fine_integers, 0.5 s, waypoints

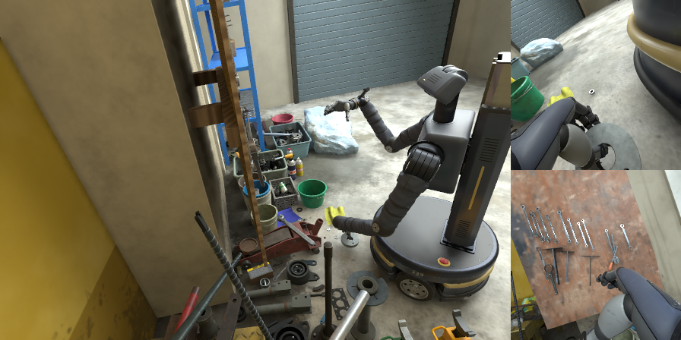R 533 -108 745, -12 93 -34, 87 27 42, 96, tips 15 -12 123, 21 106 124, 4 106 125, -13 107 122, -28 104 102. L 381 40 67, -16 -6 -98, -21 98 -3, 24, tips 15 -23 124, 21 -63 125, 3 -62 126, -13 -55 121, -28 -59 110. Camera -39 1272 1370, 56 -64 -53, -80 -58 -14
53284,-10797,74452,-10024,-18853,-12204,9600,1493,-1201,12307,2112,10563,12425,394,10632,12533,-1255,10667,12163,-2815,10435,10223,38090,4042,6653,3098,-29566,690,2434,1500,-2346,12441,2106,-6330,12471,309,-6230,12575,-1265,-5548,12084,-2807,-5890,10966

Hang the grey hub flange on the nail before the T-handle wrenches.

53223,-10799,74498,-10016,-18858,-12211,9600,1492,-1200,12307,2112,10562,12425,393,10631,12533,-1256,10666,12164,-2815,10434,10224,38564,4208,17875,3399,-29904,385,947,1693,-5792,11192,2035,-4781,11918,482,-4868,11974,-1229,-5309,11996,-2799,-5885,10967
